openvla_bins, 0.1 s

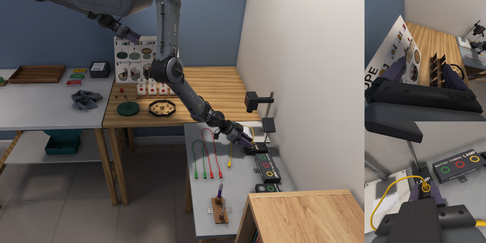R 316 100 1244, 81 53 26, -15 61 -78, 27. L -273 -500 1606, 84 44 31, 3 54 -84, 94. Base. Camera 897, 2 -79 -62

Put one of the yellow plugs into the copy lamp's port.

128 127 128 128 128 128 68 128 128 128 128 128 128 255 128 128 128
